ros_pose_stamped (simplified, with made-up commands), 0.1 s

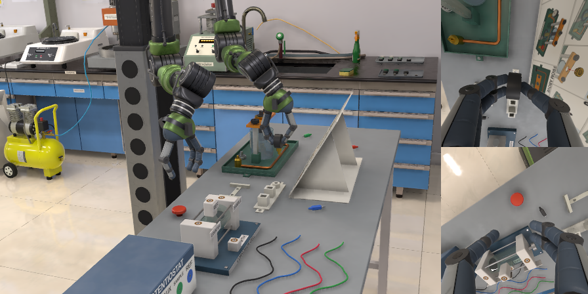R 251 -514 149, 0 0 -100, 42 91 0, 51, tips 0 -34 145, 12 33 146, -12 34 147. L 415 -179 139, 0 -1 -100, 100 1 0, 16, tips 0 16 145, 12 -17 147, -12 -17 147. Base. Camera 860 -1694 651, -37 87 -32, 93 37 -5
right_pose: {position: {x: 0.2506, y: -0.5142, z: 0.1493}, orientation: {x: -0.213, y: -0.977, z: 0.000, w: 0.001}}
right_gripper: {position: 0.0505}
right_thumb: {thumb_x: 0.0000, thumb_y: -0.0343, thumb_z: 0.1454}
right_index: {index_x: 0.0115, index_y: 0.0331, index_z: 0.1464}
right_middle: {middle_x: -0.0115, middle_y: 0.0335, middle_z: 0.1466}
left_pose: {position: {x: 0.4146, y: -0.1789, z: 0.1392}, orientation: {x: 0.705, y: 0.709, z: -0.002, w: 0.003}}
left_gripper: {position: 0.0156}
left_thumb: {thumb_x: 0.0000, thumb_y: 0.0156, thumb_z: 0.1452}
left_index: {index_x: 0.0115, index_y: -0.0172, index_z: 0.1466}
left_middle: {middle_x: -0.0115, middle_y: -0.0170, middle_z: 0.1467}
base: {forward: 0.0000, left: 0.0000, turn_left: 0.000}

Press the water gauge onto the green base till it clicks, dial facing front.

right_pose: {position: {x: 0.2507, y: -0.5142, z: 0.1493}, orientation: {x: -0.213, y: -0.977, z: 0.000, w: 0.001}}
right_gripper: {position: 0.0503}
right_thumb: {thumb_x: 0.0000, thumb_y: -0.0341, thumb_z: 0.1456}
right_index: {index_x: 0.0115, index_y: 0.0328, index_z: 0.1465}
right_middle: {middle_x: -0.0115, middle_y: 0.0337, middle_z: 0.1465}
left_pose: {position: {x: 0.4019, y: -0.1148, z: 0.1635}, orientation: {x: 0.705, y: 0.710, z: -0.001, w: 0.001}}
left_gripper: {position: 0.0007}
left_thumb: {thumb_x: 0.0000, thumb_y: 0.0073, thumb_z: 0.1422}
left_index: {index_x: 0.0115, index_y: -0.0105, index_z: 0.1448}
left_middle: {middle_x: -0.0115, middle_y: -0.0107, middle_z: 0.1451}
base: {forward: 0.0000, left: -0.0001, turn_left: 0.000}
